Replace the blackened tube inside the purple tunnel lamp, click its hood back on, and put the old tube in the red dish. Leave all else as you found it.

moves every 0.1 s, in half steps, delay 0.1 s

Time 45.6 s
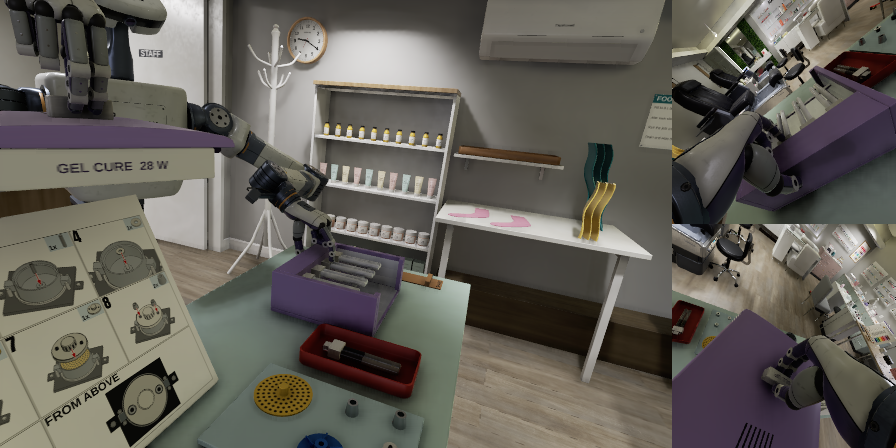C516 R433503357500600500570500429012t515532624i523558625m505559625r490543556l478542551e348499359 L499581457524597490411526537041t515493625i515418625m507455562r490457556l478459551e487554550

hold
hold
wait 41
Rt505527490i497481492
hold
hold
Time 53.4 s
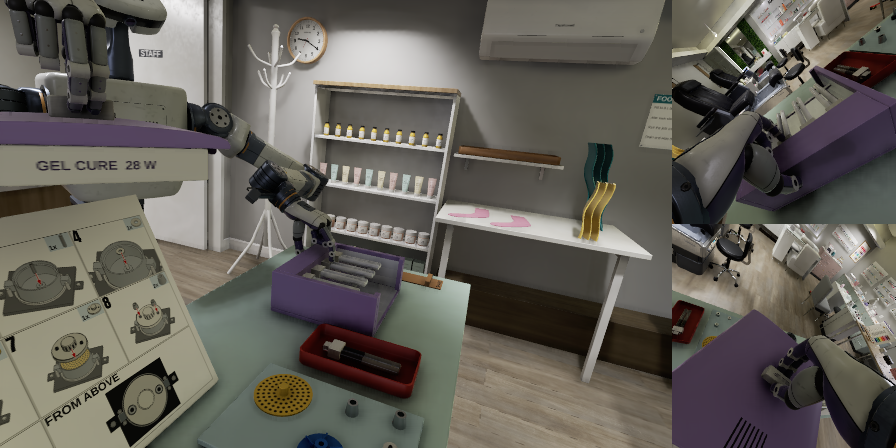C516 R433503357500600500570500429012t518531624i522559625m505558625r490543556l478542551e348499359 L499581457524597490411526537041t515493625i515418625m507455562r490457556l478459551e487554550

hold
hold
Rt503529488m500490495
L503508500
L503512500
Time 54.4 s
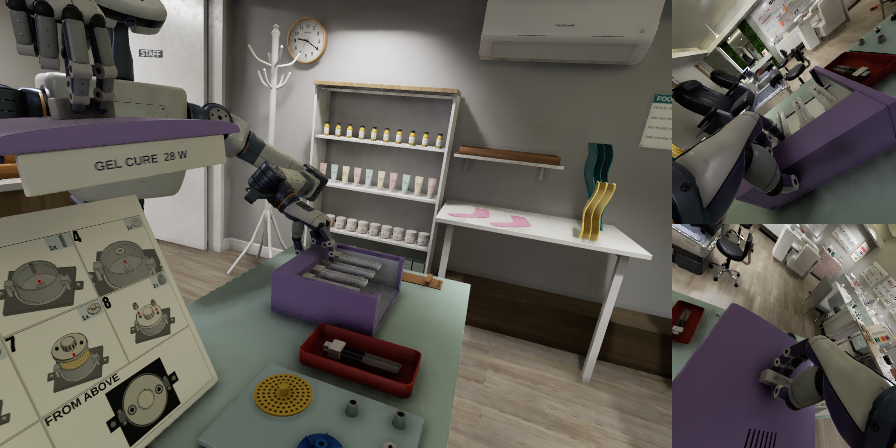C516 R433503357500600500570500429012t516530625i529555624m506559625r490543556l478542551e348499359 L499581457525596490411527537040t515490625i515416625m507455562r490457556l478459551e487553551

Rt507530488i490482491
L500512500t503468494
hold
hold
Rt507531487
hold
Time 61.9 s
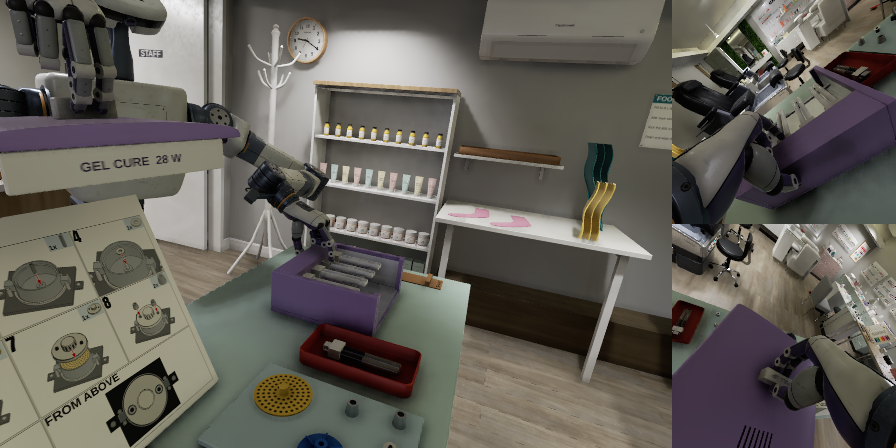C516 R433503357500600500570500429012t519530624i529556624m508559625r490543556l478542551e348499359 L499581457525596490411527537039t515490625i515415625m507455562r490457556l478459551e487553551

L503498500t500493500i500507500
L504494498t500501500i500499500
L503486500t500503500i500496500
L503476500t500505499i500494500m500500501r500500501
L500466500500500503500t500505500m500501505r500502503l500501504
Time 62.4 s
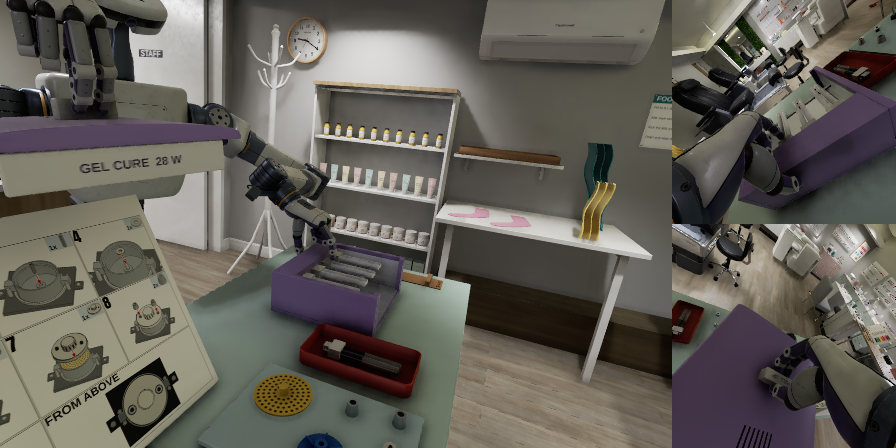C516 R434503357500600500570500429012t519530624i529556624m508559625r490543556l478542551e348499359 L499578457523597491410525537046t515494624i514412625m507455563r490457556l478459551e488552550

L501466498504500511500t500502500i501500500m500502507r500502506l500501503
L503470500507500519500t500499500m500501507r500501504l501502506
L504478498510500525500m500500506
L504484498512500526500m500499504r500500502l500500503
L504488498509500521500l500500502
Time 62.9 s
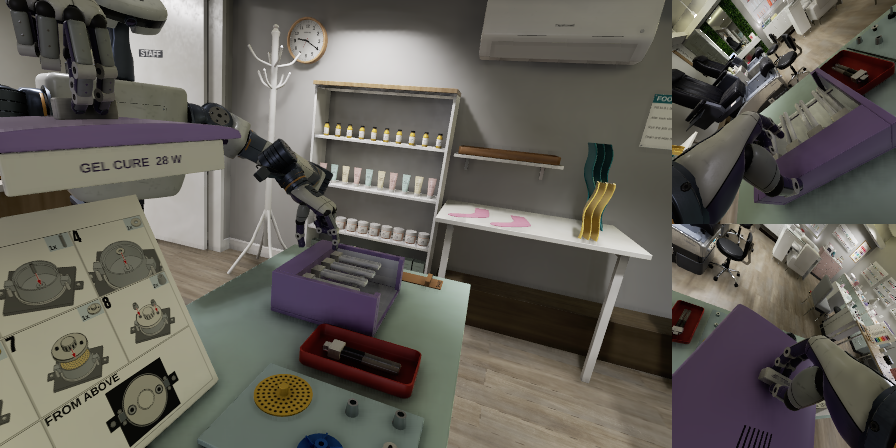C516 R434503357500600500570500429012t519530624i529556624m508559625r490543556l478542551e348499359 L499572457507600497408508538046t515495624i515411625m507457573r490459562l479461558e491550545

L503492500505500515500m500500501r500500502
L500496500503500508500m500500501r500500502
Lr500500502
Lr500500502
hold
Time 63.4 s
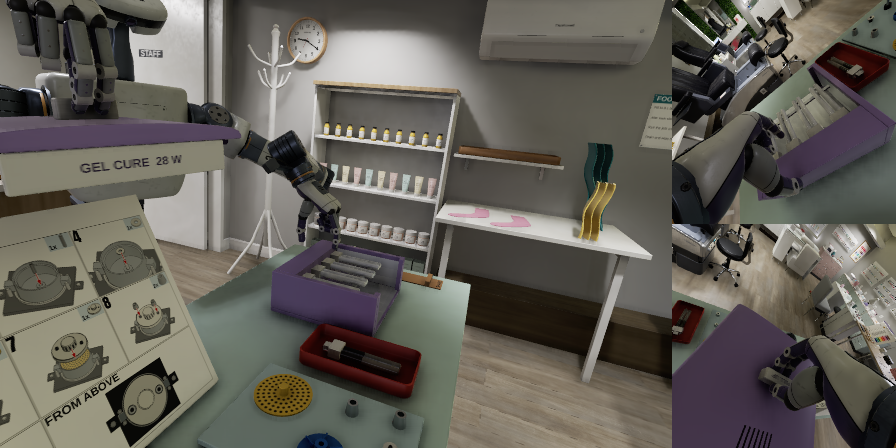C516 R434503357500600500570500429012t519530624i529556624m508559625r490543556l478542551e348499359 L499570457500600500408500538046t515495624i515411625m507456574r490459566l478461559e492550544

hold
L500502500500538500500t500488500i500512500
L500502500500578500500
L502500504500598500500t500489500i500512500
L500498503498600499500t500498500i500503500
Ri491482491m499491496 L500498500497600500500t501488498i501513498m500500498r500500498l501500499
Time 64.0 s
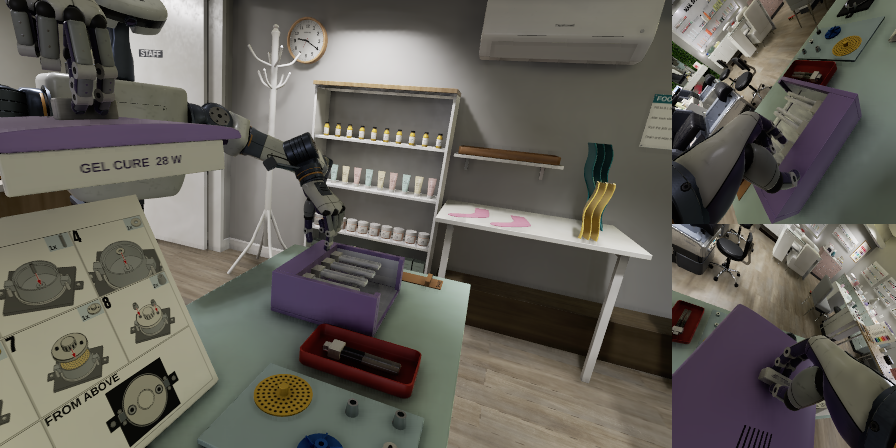C516 R434503357500600500570500429012t519530624i529556624m508559625r490543556l478542551e348499359 L499571457500600501445499584027t515483624i515425625m507456574r490459566l478461559e490540558

L500500500499600502500t500498500i500502500m499500500r500501500l500500501
L503498500499600502500t500499500i500502500m500500501r500500501l500500501
L503498500497594500500i499495501r500500501
L508500497496566502500
L515504495499536502500
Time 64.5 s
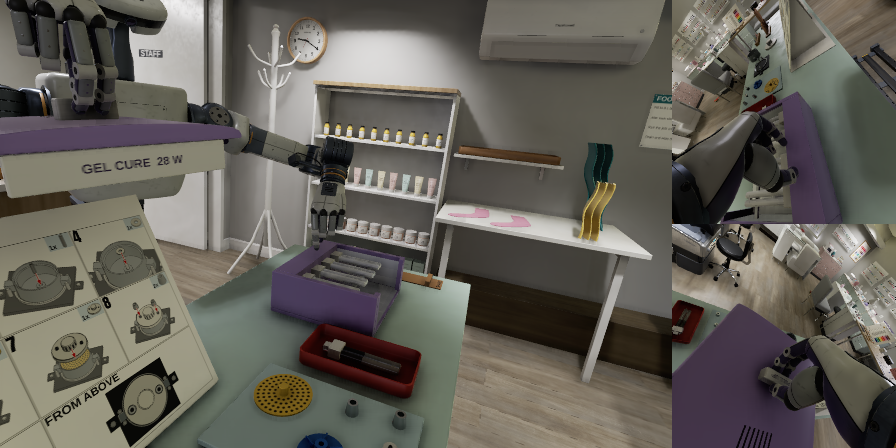C516 R434503357500600500570500429012t519530624i530556624m508559625r490543556l478542551e348499359 L500571456500600500521500598023t515480624i515427626m507456574r490460566l478461560e490538558

L525508490500522500500
L530510487500522500500
L529516488500518500500
L522522493500514500500
L513530498
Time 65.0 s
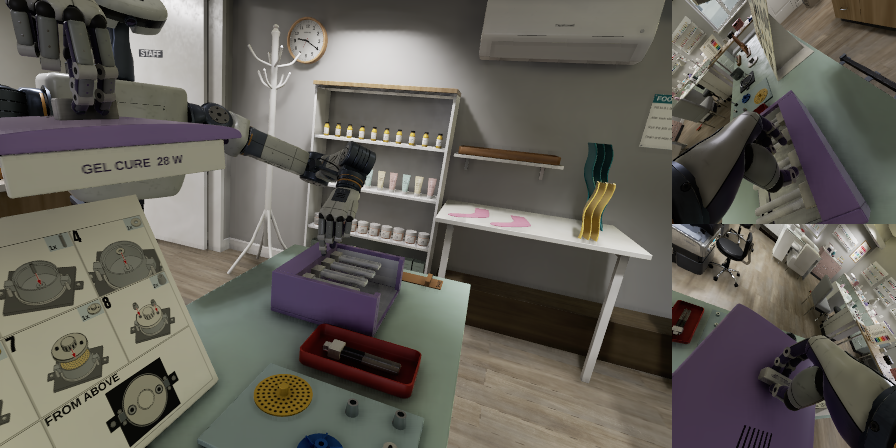C516 R434503357500600500570500429012t519530624i530556624m508559625r490543556l478542551e348499359 L506574454500600500537500593023t515480624i515426626m507456574r490460566l478461560e492543550

L503534500
L500536500
L500528500
L500518500
hold
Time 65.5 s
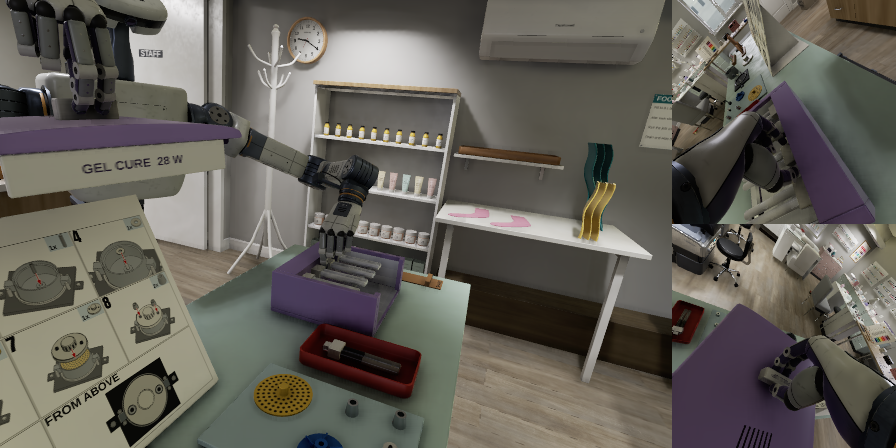C516 R434503357500600500570500429012t519530624i530556624m508559625r490543556l478542551e348499359 L507581454500600500538500592023t515479624i515427626m507456574r490460566l478461560e491546550

hold
Lt500496501i500506500
hold
Lt500495500
Lt500496499i500505499m500500499
Lt500491498i501510498m500500497r500500498l501500498
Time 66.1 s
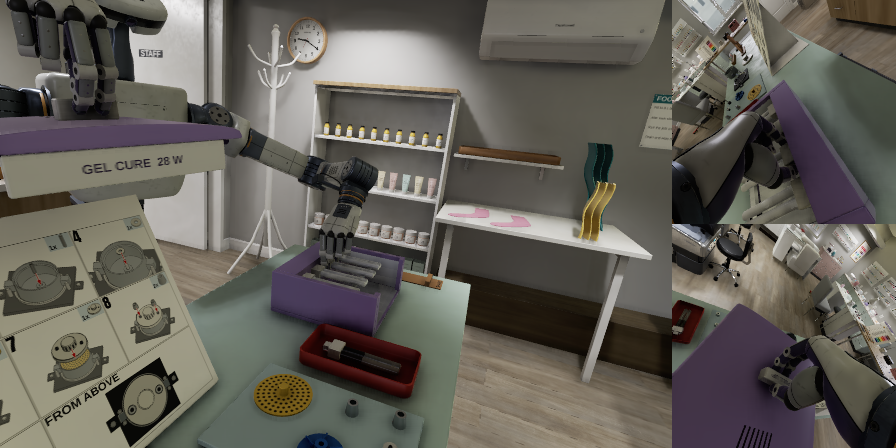C516 R434503357500600500570500429012t519530624i530556624m508559625r490543556l478542551e348499359 L507582454500600500538500593017t515476625i515431626m507456574r490460566l478461560e491546550

Lt501487497i502514496r500500497
Lt501488497m500500497r500500497l501500497
Lt501488497i502513497m500500497r500500497
L502500501m500500497r500500497l501500497
L508500499m500500497r500500497
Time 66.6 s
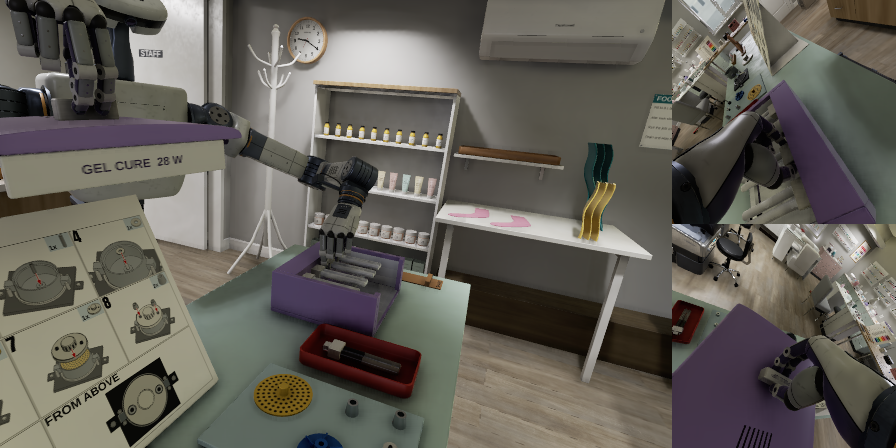C516 R434503357500600500570500429012t519530624i530556624m508559625r490543556l478542551e348499359 L507582454500600500538500593015t515474624i515432625m507456570r490460562l479461556e491546550

L515498495m500500497r500500497l500500498
L521498491t500490498i501512497m500500497r500499497l500500498
L518500492t500491498i501511497m500500497l500500498
L511502496t500492498i501510497m500500497r500499498l500499498
L504500498i501508498m500499498
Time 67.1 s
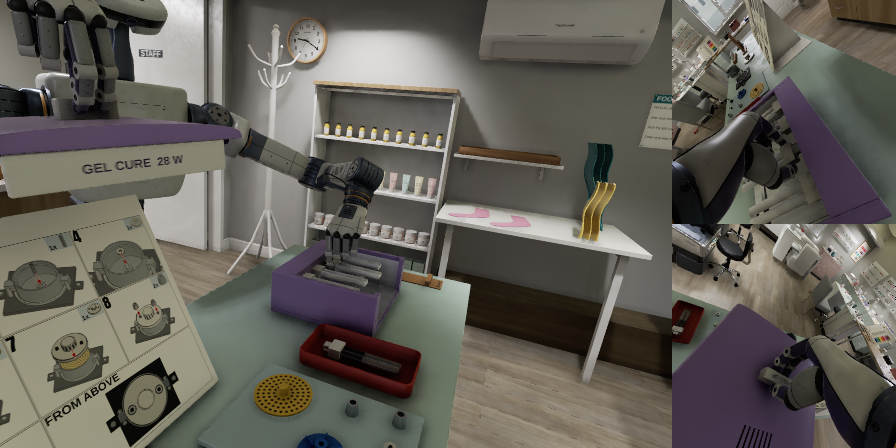C516 R434503357500600500570500429012t519530624i530556624m508559625r490543556l478542551e348499359 L511582452500600500538500593015t515475624i515433625m507456565r491459558l479461553e492547547

Lr499499499l500499499
Lt501488498i502511498l500499499
Lt501486497i502514497r499499499
L497500500t501486497r500499499l500499499
L493500502500502500500t501489497i502512497r500499499
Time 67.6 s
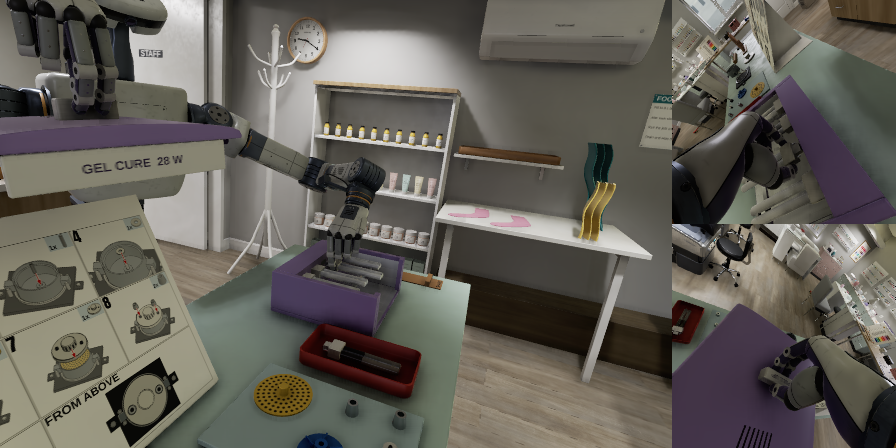C516 R434503357500600500570500429012t519530624i530556624m508559625r490543556l478542551e348499359 L511582452500600500538500593016t515475624i515433626m507455563r490458556l478459551e492547547

L492500503500504500500t500492498i501509498
L489500504t500494499i501507499r500500501l500500501
L489500504t500495499i501505499m500500502r500500502l501501502
L489500504i501505499m500501503r500501503l501501502
L490500505t500496500i500504499m500501504r500501503l501501503
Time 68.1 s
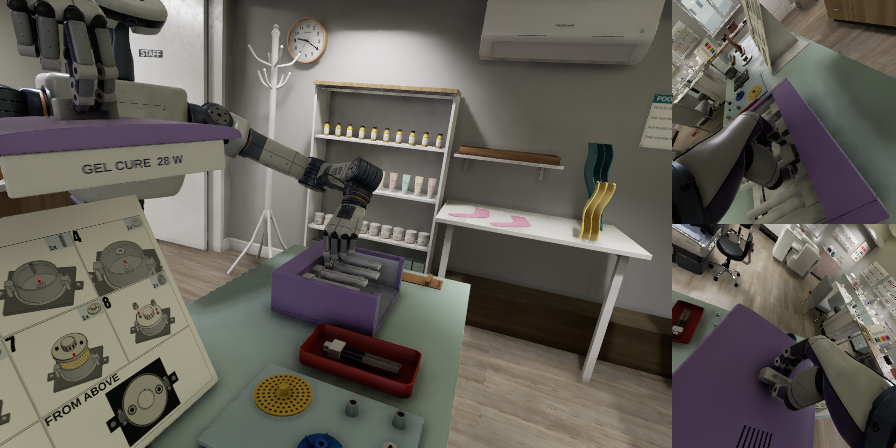C516 R434503357500600500570500429012t519530624i530556624m508559625r490543556l478542551e348499359 L508582453500600500540500592017t515475624i515432626m507455564r490458557l478459552e492546548

L488500505t500497500i500503499m500501504r500501503
L490500505r500501503l500501503
Lm499500503
Lr500500502
Lt501495499i501505499r500500501
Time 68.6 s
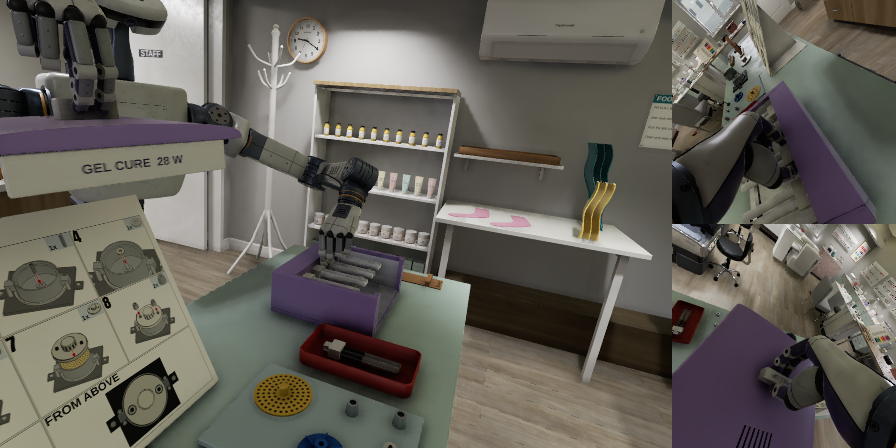C516 R434503357500600500570500429012t519530624i530556624m508559625r490543556l478542551e348499359 L507582454500600500540500592016t515476625i515432626m506457570r490459562l478461556e491546550

Li501506499m500500499r500500499
Lt500496499i500505499r500500499
Lt500499500i500501500m500499500
Lt500501500i500499500m500500501r500500501
Lt500504500i500496500
Lt500505500i500495500
hold
Lt500502500m500500502r500500501l500500501
hold
L500498500t500502500i500497500m500500501r500500501
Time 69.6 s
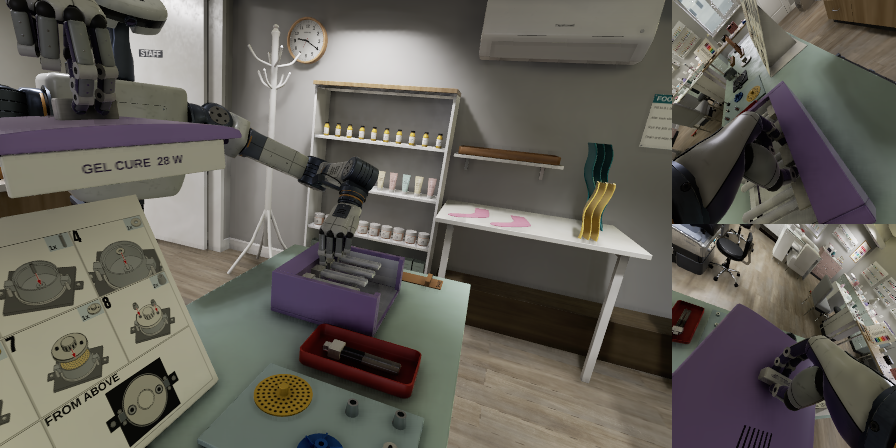C516 R434503357500600500570500429012t519530624i530556624m508559625r490543556l478542551e348499359 L507582454500600500540500592022t515479625i515428626m506457571r490459563l478461557e491546550

L500486500
L497472500t500503500e506484502
L493460502500496500500t500501500
L486456507500490500500t500499500i500501500m500500502r500500502l501500501
L478466510500482500500
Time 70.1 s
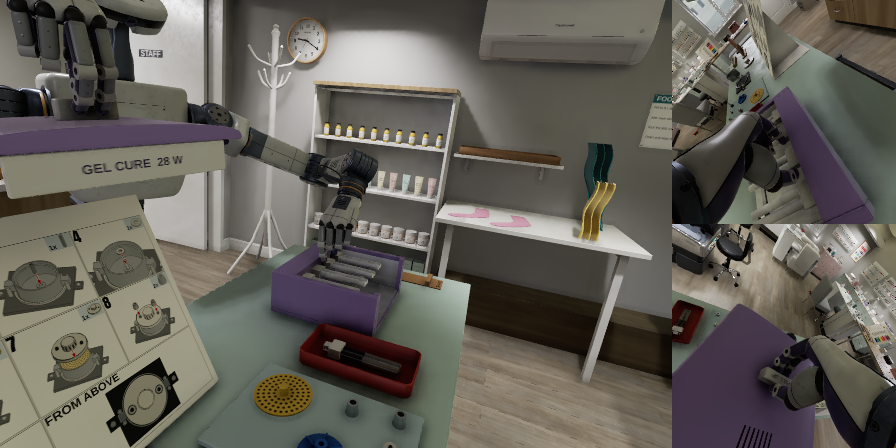C516 R434503357500600500570500429012t519530624i530556624m508559625r490543556l478542551e348499359 L505575454500600500537500593025t515481625i515425626m506457572r490459564l478461558e492542551

L473480513500478500500l500500502
L475492513500480500500i500501500l500500501
L482496508500486500500m500499501
L492498503
Rt507532486 Lm500500501
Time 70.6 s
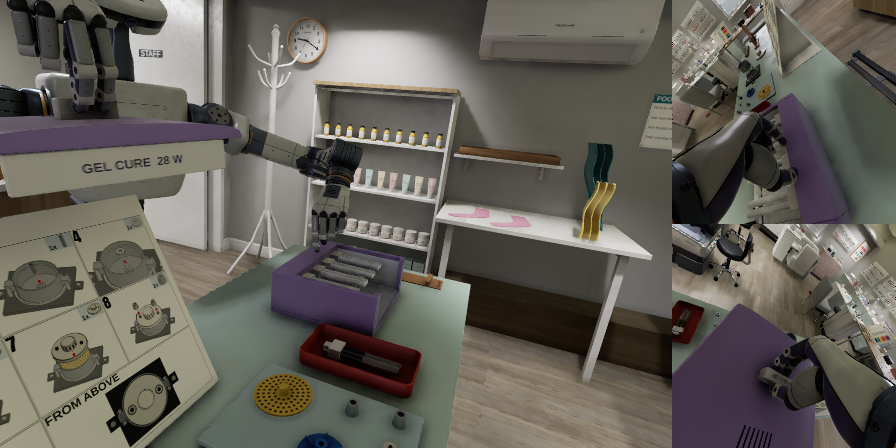C516 R434503357500600500570500429012t519530624i530556624m508559625r490543556l478542551e348499359 L500572456500600500523500597024t515480625i515426626m506456574r490459565l478461559e491538557

hold
hold
hold
L500500500500460500500t500511500i500488500
L500502500500420500500t500523500i500477500
